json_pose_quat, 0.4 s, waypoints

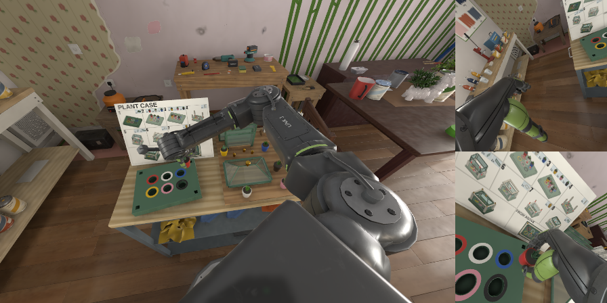R 519 -164 110, 0 0 -100, 81 -59 0, 34, tips 15 23 124, 24 71 125, 6 71 125, -10 42 56, -22 41 51. L 279 426 344, 0 0 -100, -100 0 0, 96, tips 15 12 123, 21 -106 124, 4 -106 125, -13 -107 122, -28 -104 102. Base. Head -39 48. Camera 83 -48 625, 53 -42 -74, -63 -78 0
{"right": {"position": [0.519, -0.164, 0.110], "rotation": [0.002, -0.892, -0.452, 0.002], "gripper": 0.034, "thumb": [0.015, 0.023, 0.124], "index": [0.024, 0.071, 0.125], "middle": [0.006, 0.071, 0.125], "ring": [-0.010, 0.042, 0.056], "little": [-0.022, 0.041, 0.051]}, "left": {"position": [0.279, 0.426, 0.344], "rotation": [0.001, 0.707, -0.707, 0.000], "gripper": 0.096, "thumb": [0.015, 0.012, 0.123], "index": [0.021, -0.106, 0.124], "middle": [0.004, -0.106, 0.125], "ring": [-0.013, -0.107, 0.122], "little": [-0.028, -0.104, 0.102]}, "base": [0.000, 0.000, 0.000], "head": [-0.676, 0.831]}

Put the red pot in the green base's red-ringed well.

{"right": {"position": [0.566, -0.057, 0.088], "rotation": [0.002, -0.850, -0.526, -0.003], "gripper": 0.019, "thumb": [0.015, 0.030, 0.123], "index": [0.023, 0.067, 0.124], "middle": [0.006, 0.068, 0.124], "ring": [-0.010, 0.042, 0.057], "little": [-0.021, 0.040, 0.052]}}
